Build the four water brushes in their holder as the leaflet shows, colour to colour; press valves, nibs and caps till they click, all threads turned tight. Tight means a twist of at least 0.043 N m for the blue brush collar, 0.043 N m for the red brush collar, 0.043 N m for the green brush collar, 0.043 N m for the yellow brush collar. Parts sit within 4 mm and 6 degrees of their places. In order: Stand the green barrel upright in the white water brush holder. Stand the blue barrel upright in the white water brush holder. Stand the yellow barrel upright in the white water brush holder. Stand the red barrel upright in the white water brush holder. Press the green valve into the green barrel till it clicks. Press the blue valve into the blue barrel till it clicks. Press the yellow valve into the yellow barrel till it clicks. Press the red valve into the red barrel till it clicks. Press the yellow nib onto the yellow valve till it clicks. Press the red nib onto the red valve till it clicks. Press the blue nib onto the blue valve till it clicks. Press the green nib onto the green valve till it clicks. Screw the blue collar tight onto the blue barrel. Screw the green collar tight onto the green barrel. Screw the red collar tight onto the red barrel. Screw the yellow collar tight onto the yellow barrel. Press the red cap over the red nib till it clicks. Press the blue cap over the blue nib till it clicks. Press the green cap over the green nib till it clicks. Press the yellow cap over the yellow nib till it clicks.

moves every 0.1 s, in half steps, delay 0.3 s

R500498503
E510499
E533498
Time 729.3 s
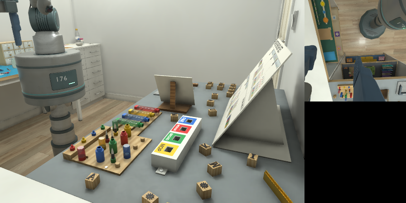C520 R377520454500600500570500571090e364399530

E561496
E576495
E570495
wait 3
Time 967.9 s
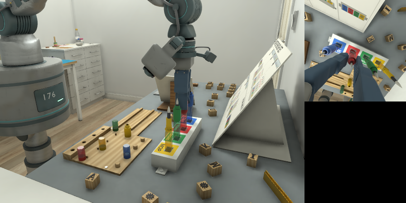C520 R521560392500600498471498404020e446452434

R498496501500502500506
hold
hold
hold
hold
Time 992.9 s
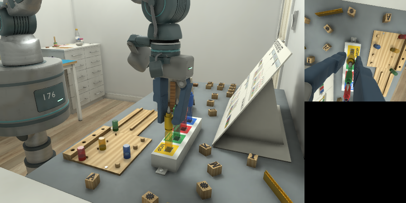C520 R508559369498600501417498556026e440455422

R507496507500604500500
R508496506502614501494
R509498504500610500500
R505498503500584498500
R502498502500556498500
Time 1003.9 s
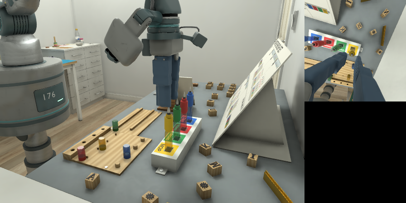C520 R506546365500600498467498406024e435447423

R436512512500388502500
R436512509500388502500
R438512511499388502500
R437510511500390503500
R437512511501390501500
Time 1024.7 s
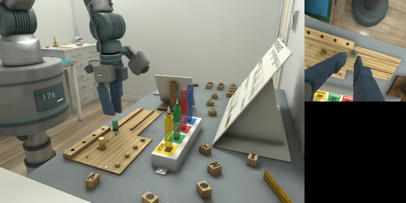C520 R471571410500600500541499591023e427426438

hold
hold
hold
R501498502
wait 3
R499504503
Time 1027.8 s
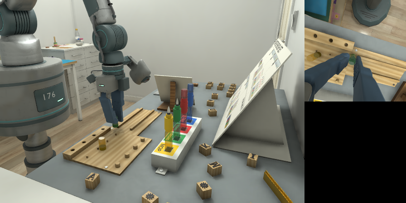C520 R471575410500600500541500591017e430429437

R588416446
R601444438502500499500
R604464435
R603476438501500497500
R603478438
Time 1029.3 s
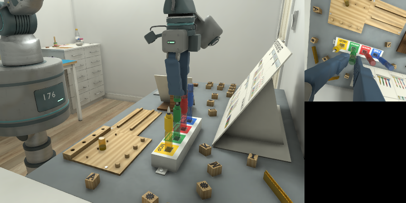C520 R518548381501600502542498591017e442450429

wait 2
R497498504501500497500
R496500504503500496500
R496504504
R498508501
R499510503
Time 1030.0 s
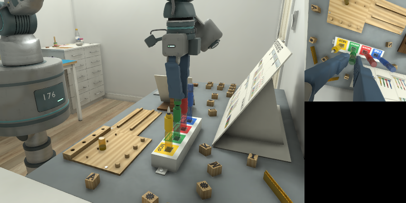C520 R518549382502600502542497591017e442449429

R499510503
R497510504
R496512502
R496514502
R498520501
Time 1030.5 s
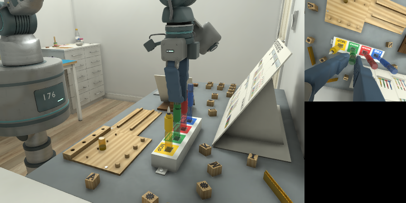C520 R518551382502600503542496591017e442451429

R498524501
R497530504
hold
R497528504502500499500
R496522502
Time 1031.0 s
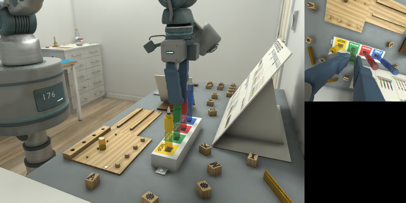C520 R518552382503600502542497591017e443452429

R495516503
R495512503
R496508504
R496506504
hold
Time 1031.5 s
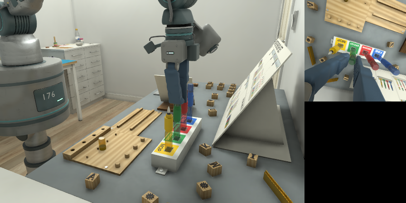C520 R518552382503600502542497591017e442451429

hold
R496496502500500500500
hold
hold
hold
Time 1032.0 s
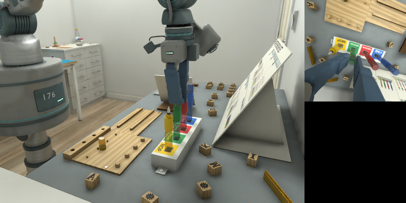C520 R518552382503600502542497591017e442451429

R499496503500500500510
R499496503500500500506
hold
hold
hold
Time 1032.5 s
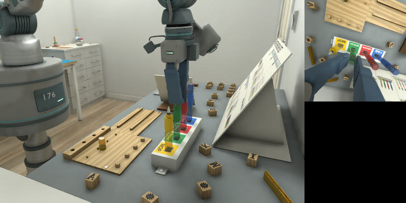C520 R518552382503600502542497591023e442450429

R497484504
R496466506
R481462507
R460478505
R427500501501500502500
R397518501499500503500
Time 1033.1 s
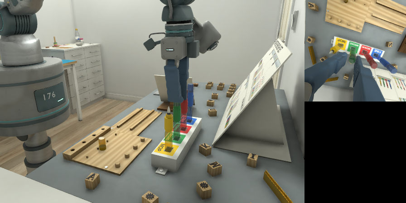C520 R518549382503600502542497591023e441449429

R379528501
R374530503
R376530502497500504500
R376534502
R392552502
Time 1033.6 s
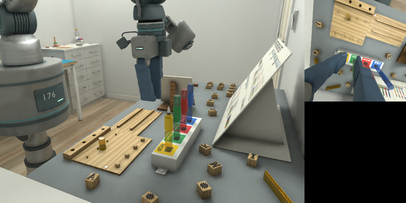C520 R495551382502600502541497591023e428432430

R412576502499500503500
R445578502
R477560502
R495528503498500501500
R499510503
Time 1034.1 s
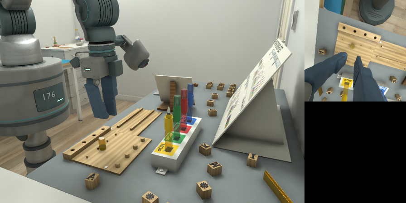C520 R468565383501600501541499591023e422430425

hold
hold
R498504505
R498512505
R498524505
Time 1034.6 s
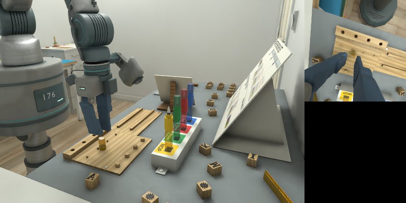C520 R467571383500600500541500591023e423432424

R499530503
R499532503
R498528501
R498520501
R497510499
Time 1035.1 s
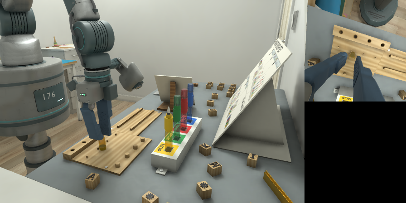C520 R467577383500600500541500591023e426436422

hold
hold
hold
R501496502500500500486
hold
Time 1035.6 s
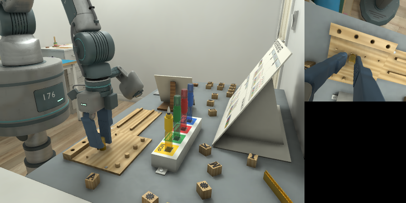C520 R467581383500600500541500591023e426438421

R499498503
hold
R499496503
R499484503
R499464503
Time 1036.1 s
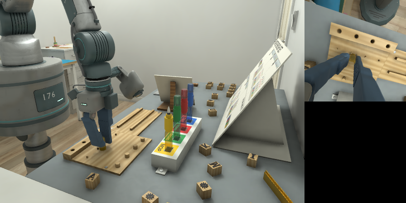C520 R467581383500600500541500591017e426438421

R499434503
R501410502
R518394496
R540390490
R570400480
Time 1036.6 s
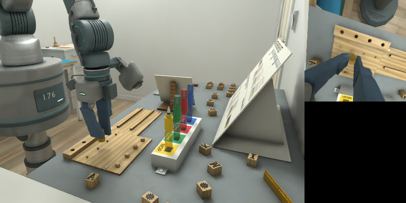C520 R467572382501600500541500591017e424434423

R594416474
R606442468502500499500
R608464467
R609478469501500497500
R605478470501500497500
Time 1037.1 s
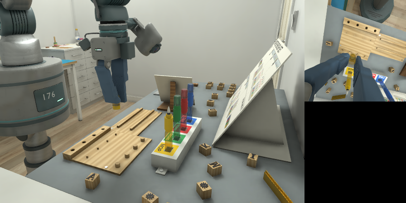C520 R485547376500600501541500591017e425430428

R588482475
R566490481501500497500
R538510490
R514526497
R501530502
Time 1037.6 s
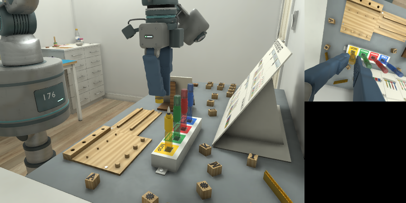C520 R509542369500600502542498591017e437448424

R499522503
R499512503
hold
hold
hold
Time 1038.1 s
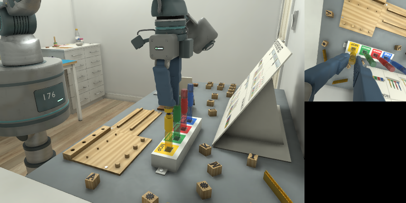C520 R512548368501600502542497591017e439453422

hold
hold
R497496504
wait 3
R500498504497500499500
R502500504
R502504504497500499500
R499508503
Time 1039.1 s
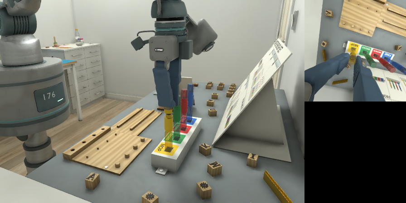C520 R511549368501600502542498591017e439453422

R496510502
R496510502
R499512503
R499512503
R499516503
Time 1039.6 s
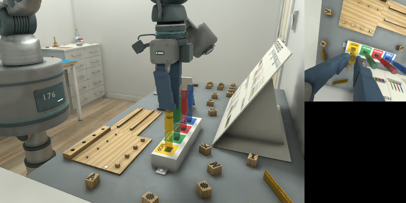C520 R512551368502600501542499591017e439453423

R499522503
R497526504
R497530504
R497532504
hold
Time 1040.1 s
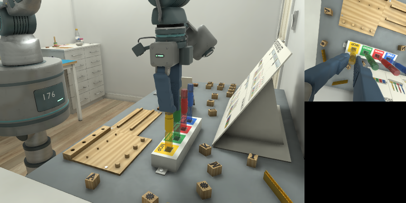C520 R512552368502600500542499591017e440454422

R495526504
R495518504
R495512504
R494508505
hold
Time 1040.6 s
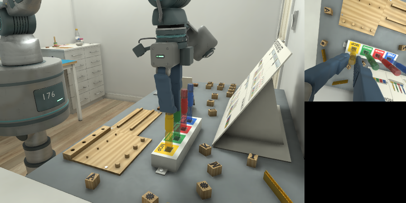C520 R512552368502600500542500591017e440455422

hold
hold
hold
R499496503500500500500
hold
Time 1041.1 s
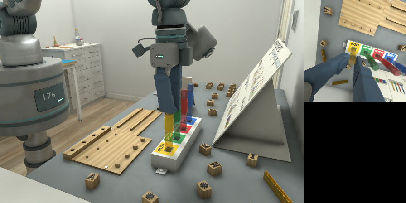C520 R512552368502600500542499591017e440454423

hold
hold
hold
R497498504500500500513
hold
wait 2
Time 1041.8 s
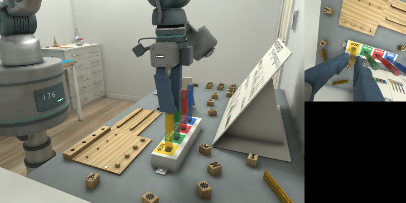C520 R512552368502600500542499591017e439453423

R497492504
R497476504
R493458508
R475452512
R450454515501500502500
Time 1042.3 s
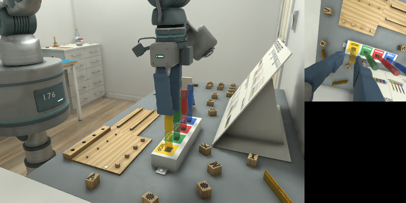C520 R512551368502600500542499591030e439453423

R416454518
R393454522499500503500
R381454526
R389458526
R416468519
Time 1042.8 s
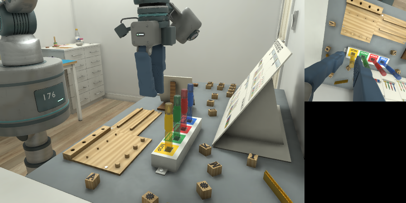C520 R500541371502600500542499591030e432440426

R447480514
R477490507
hold
hold
hold
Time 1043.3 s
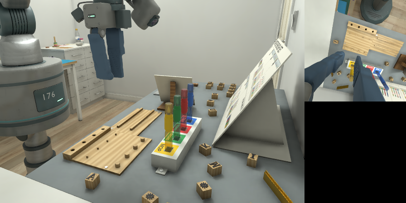C520 R479533376501600500541500591030e417421432

hold
hold
hold
hold
hold
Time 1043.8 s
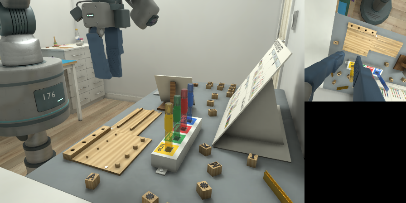C520 R478533376501600500541500591030e416421432

hold
hold
hold
hold
hold
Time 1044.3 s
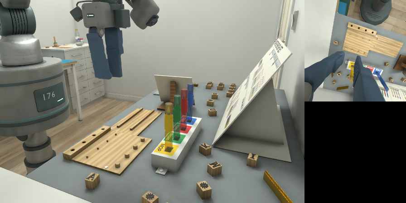C520 R478533376501600500541500591030e416421432

done
